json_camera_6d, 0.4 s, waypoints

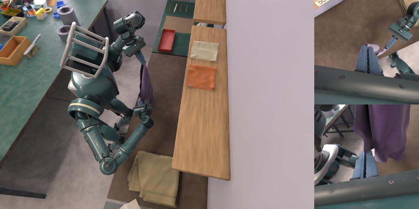R -115 -15 1139, -29 -55 78, 96 -16 24, 2. L -76 -234 944, 43 65 62, -74 65 -17, 2. Base. Camera 1929, 0 -53 -85
{"right": {"position": [-0.115, -0.015, 1.139], "rotation": [0.007, -0.818, -0.575, 0.958, -0.159, 0.238], "gripper": 0.002}, "left": {"position": [-0.076, -0.234, 0.944], "rotation": [0.515, 0.389, -0.764, -0.740, 0.652, -0.166], "gripper": 0.002}, "base": [0.000, 0.000, 0.000]}

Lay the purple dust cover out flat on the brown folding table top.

{"right": {"position": [-0.119, -0.016, 1.130], "rotation": [-0.004, -0.845, -0.535, 0.969, -0.135, 0.207], "gripper": 0.004}, "left": {"position": [-0.078, -0.246, 0.951], "rotation": [0.701, 0.236, -0.673, -0.588, 0.725, -0.359], "gripper": 0.004}, "base": [0.000, 0.000, 0.000]}
